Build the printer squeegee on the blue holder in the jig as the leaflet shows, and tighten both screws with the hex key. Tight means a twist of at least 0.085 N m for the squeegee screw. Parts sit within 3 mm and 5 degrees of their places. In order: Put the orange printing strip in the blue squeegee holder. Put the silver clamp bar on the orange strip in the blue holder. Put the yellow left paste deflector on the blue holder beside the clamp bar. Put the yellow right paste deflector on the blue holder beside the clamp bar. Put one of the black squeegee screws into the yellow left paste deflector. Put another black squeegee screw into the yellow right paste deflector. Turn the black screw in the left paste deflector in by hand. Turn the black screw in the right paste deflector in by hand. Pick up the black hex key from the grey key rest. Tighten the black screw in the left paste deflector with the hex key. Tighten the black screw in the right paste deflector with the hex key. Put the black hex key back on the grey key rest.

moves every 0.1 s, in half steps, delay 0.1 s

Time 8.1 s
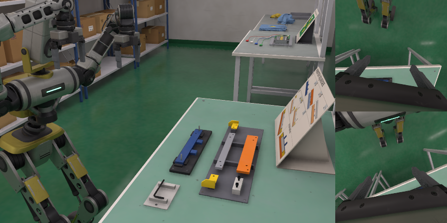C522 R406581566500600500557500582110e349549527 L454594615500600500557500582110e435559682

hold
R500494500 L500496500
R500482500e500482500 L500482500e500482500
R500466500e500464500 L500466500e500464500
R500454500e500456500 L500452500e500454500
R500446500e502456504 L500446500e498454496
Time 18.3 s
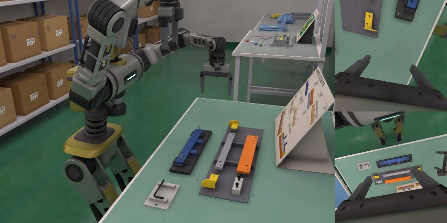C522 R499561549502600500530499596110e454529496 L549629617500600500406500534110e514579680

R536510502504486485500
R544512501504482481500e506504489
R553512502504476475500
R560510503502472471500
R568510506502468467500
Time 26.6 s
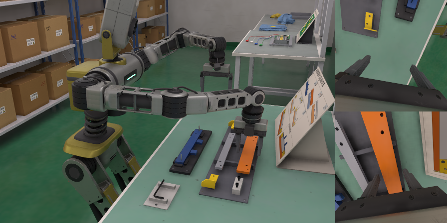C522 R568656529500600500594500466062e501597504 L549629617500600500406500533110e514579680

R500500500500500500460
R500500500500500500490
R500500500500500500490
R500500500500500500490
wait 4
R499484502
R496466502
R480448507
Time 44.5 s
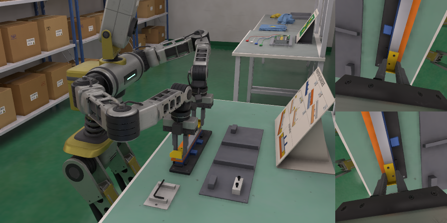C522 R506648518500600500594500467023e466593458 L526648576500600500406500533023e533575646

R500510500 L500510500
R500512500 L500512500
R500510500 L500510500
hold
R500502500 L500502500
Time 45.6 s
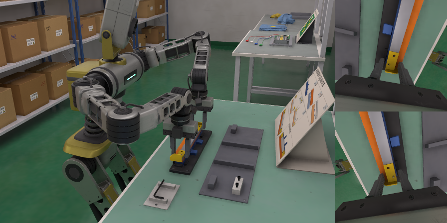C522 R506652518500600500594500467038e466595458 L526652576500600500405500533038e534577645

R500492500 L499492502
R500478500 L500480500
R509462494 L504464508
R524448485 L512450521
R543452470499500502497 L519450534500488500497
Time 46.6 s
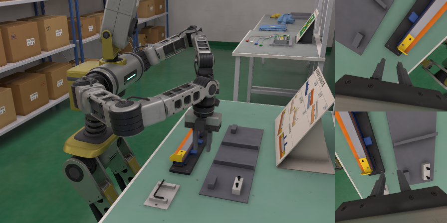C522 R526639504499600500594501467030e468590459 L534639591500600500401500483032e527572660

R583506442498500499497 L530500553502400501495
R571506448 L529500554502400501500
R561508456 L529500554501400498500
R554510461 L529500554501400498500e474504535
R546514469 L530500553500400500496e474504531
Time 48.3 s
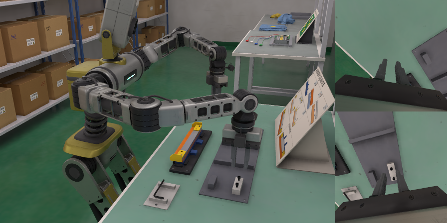C522 R551644486500600499594500467027e481592469 L550639618500600500537500407023e514577680

R502536501502500501500
R500536500
R500532500
R500526500
R500516500
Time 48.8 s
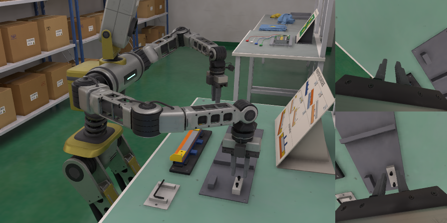C522 R551653486499600500594501467027e481596470 L550639618500600500536500407023e514577680

hold
hold
R500500500501500498474
hold
R500500500500500500500
hold
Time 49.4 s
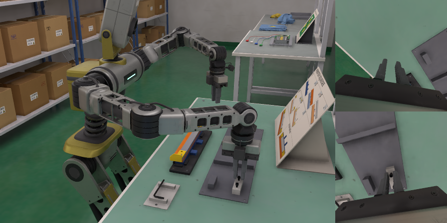C522 R551654486500600501594500467009e481597469 L550639618500600500536500407023e514577680

hold
hold
R500484500
R499468502
R497448508
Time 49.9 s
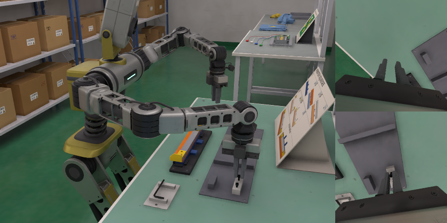C522 R551652486500600500594500467009e481596469 L550639618500600500536500407023e514577680

R494438518
R487440540
R479456564e500474503
R474474581e507482508
R470484590e507486510
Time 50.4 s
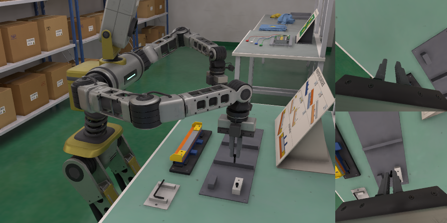C522 R548638496500600500594500467009e481590469 L549639618500600500536500407023e514577680

R468492596e514494515 Le499500502
R466496599e519494522
R467496600e524494528
R467498598
R467496600
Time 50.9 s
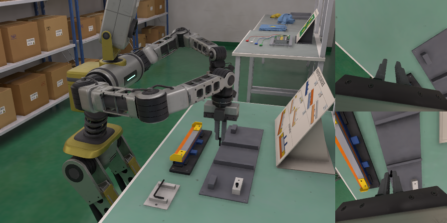C522 R540636522500600500594500467009e485587474 L550639618500600500536500407023e514577680

R467498600
R467496600
R467496598
R470498593
R472500587
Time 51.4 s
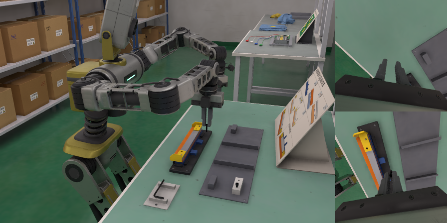C522 R531636549500600500594500467009e493586486 L550639618500600500536500407023e514577680

R475502574
R478506563
R481514556
R486522549
R489528534
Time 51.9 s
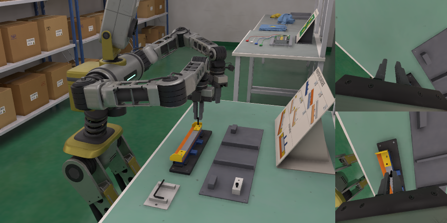C522 R525638567500600500594500467009e499586499 L550639618500600500536500407023e514577680

R494528518
R498518506
hold
R500500500
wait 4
R501506498
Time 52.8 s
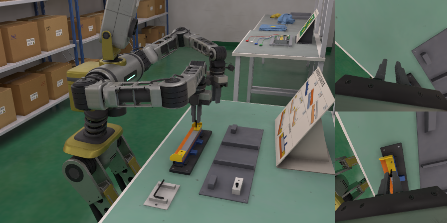C522 R524642571500600500594500467009e500588503 L550639618500600500536500407023e514577680

R501510498
R500512500
R500510500
R500510500
R498512499
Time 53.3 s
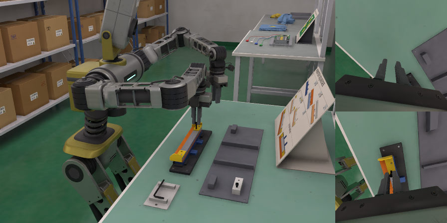C522 R524645571500600500594500467009e500589503 L550639618500600500536500407023e514577680

R498512499
R500512500
R500512500
R500512500
R500508500
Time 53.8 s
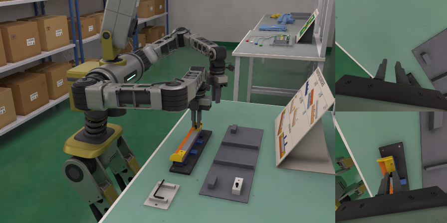C522 R524648571500600500594500467009e500591503 L550639618500600500536500407023e514577680

R500506500
hold
hold
R500500500500500500510
R500500500500500500508
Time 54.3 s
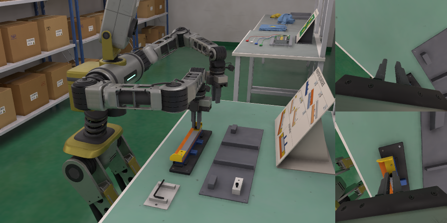C522 R524649571500600501594500467010e500592502 L550639618500600500536500407023e514577680

hold
hold
R500498500
R500486500
R501472496
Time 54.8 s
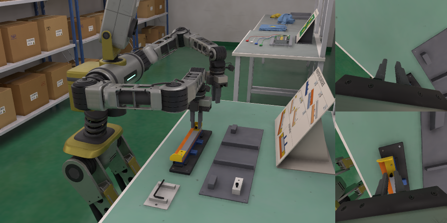C522 R524649571500600500594500467017e500592502 L550639618500600500536500407023e514577680

R506456479
R512448461
R517460438
R520476423500500500503
R524490408
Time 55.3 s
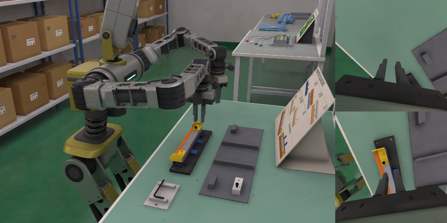C522 R527638561500600501594500467018e498587496 L550639618500600500536500407023e514577680

R526498402
R527504398
R527506398
R527504398
R527504398497500500503
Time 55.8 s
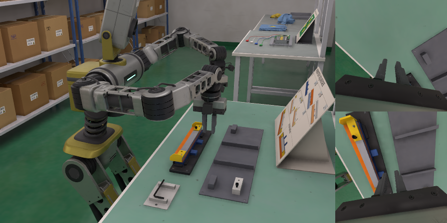C522 R533638534500600501594500467020e489588479 L550639618500600500536500407023e514577680

R527504398
R527504398
R530504397500500500500
R528504399
R525504404
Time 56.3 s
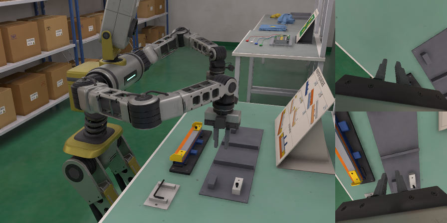C522 R541639506500600500594500467023e480589469 L550639618500600500536500407023e514577680

R523504410498500499503
R522504421
R519506434
R517508440500500500500
R515512444
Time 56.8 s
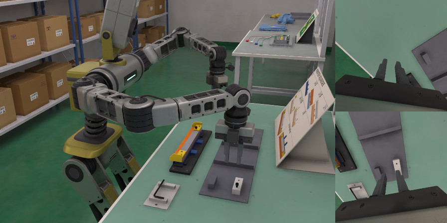C522 R546640485500600500594500467026e477590465 L550639618500600500536500407023e514577680

R510516457
R508518473
R505512486
hold
hold
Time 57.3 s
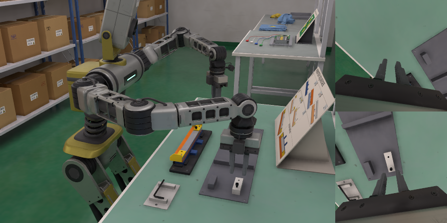C522 R548644476500600500594500467026e477592465 L550639618500600500536500407023e514577680

hold
hold
R500512500
R499526502
R497536500
R498536499
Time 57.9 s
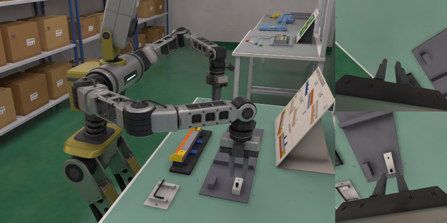C522 R548647476500600500594500467026e477593465 L550639618500600500536500407023e514577680

R500532500
R500526500e500502500
R500516500e500498500
hold
hold
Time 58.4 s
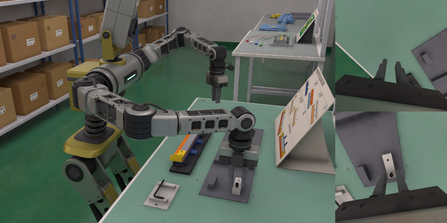C522 R548654476500600500594500467026e477596465 L550639618500600500536500407023e514577680

R500498500500500500474
hold
hold
hold
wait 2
R500486500 L500486497
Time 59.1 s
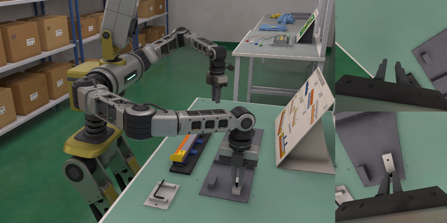C522 R548654476500600500594500467009e477596465 L550639618500600500536500407023e514577680

R499468502 L498472493500498500500
R494444508 L488460479500492500500
R484434518500496500500 L477458460500484500500
R467440538500482500500 L467472438500476500500e521466466
R450456557500464500500 L459492422500468500500e529462452
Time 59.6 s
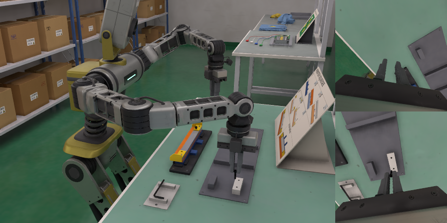C522 R546642479500600500595499469009e475591464 L546630612500600500544500410023e515574678

R437474570502442501500 L454510415500464500500e533462440
R431486578500426503500 L452520411500464500500
R428492583500420503500 L453524412500464500500
R426496585502418501500 L454524415499466502500
R428498583502418501500 L459522424497466500500
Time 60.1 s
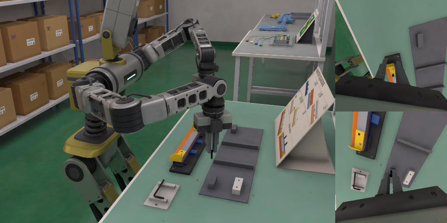C522 R528636499501600499596500528009e469588460 L534634589500600501570500429023e524564660

R430498580502418501500 L466520435498464499500
R439500572500418503500 L471522446500464500500
R447506560500420503500 L474524451499466502500
R456514552502420501500 L482524464499472502500
R462522544502422501500 L488522479498478499500
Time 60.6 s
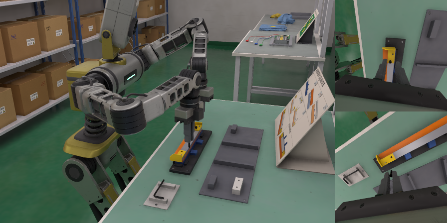C522 R512637518500600500551500586009e469589460 L525640573500600501589500454023e529561642

R474528531500434500500e511508508 L494514491498488499500
R485530516500450500500
R495518506500474500500
R499506502500492500500
hold
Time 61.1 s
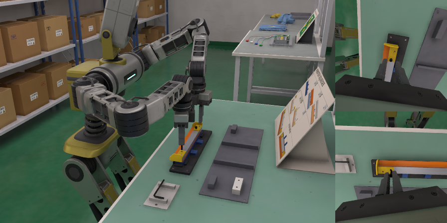C522 R507642524500600500508500600009e471592461 L524643571500600500592500461023e530562638

hold
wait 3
R500506497 L498508499500498500500
R498510496 L500516497
R498512499 L500520497502498501500
R500510500 L498520499
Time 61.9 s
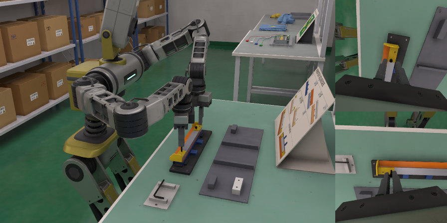C522 R507644523500600500508500600009e471592461 L524645571500600500593500462023e530562637

R500510500 L498520499500498500500
R500510500 L500516500
R500512500 L500508500e500498497
R500512500 L500502500500500500484e498494499
R500512500 L500500500
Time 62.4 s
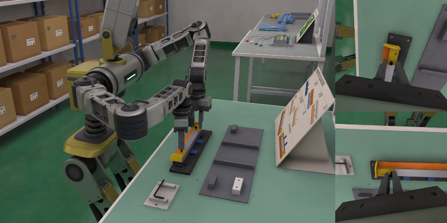C522 R507647523500600500508500600009e471594461 L524649571500600500593500463023e531564636

R500510500
R500508500 L500500500500500500497
R500506500
L502500501500500500497
hold
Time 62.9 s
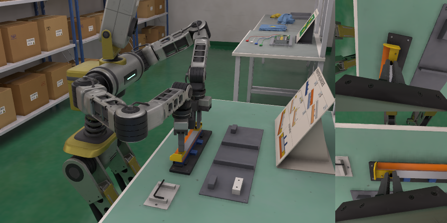C522 R507649523501600500508500600009e471595461 L524649571500600500593500463009e531563636

hold
R501502498500548500500 L502500501500550500500
R501502498500598500500 L502500501500598500500
R501502498500618500500 L502500501500618500500
R501502498500620500500e500498500 L500500500500620500500e505514504
R500502497500622500500 L500500500500622500500
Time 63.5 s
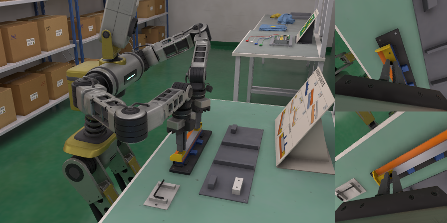C522 R507649524500600500568500573009e471596461 L524649571500600500549500413009e532567637

R500502497500622500500 L500500500500620500500
R500502497499620502500 L502500501500620500500
R500502497499620502500 L500500500500620500500
R500502497497622500500e500496500 L500500500500620500500e503510502
R500502497497622500500 L500500500500620500500
